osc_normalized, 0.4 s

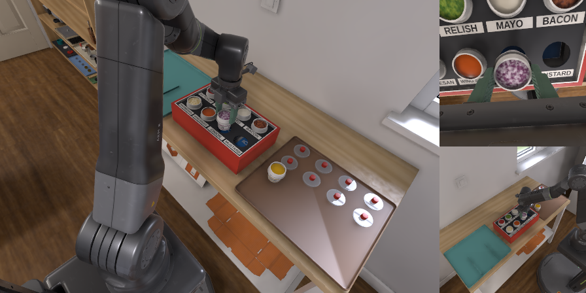R 509 168 141, 0 0 -100, 0 -100 0, 52. Base. Camera 58 -218 689, 48 42 -77, 72 -69 7

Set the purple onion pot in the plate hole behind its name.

[0.004, -0.003, -0.239, 0.005, -0.005, 0.000, -0.13, 0.000, 0.000, 0.000]
